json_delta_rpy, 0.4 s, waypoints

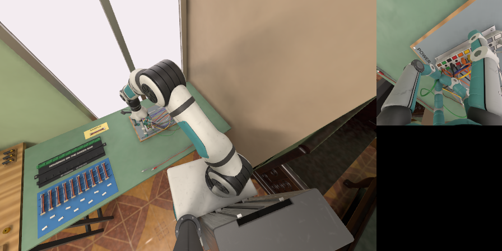R 541 306 87, -13 -5 -99, 30 -95 1, 2, tips 0 -9 133, 89 -29 145, 5 6 132, -8 8 133, -89 -29 145. Base. Camera 9 170 832, 50 -16 -85, -29 -96 0

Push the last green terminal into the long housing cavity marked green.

{"arm": {"position": {"x": 2.2, "y": -13.1, "z": -13.6}, "rotation": {"roll": 0.2, "pitch": 0.4, "yaw": 0.0}, "grip": 0.00, "thumb": {"thumb_x": 0.0, "thumb_y": 6.8, "thumb_z": -5.6}, "index": {"index_x": 0.3, "index_y": 0.1, "index_z": -0.5}, "middle": {"middle_x": -3.6, "middle_y": -3.9, "middle_z": -3.8}, "ring": {"ring_x": 5.0, "ring_y": -4.5, "ring_z": -4.4}, "little": {"little_x": -0.4, "little_y": -0.2, "little_z": -0.2}}, "base": {"forward": 0.2, "left": 0.0, "turn_left": 0.0}}
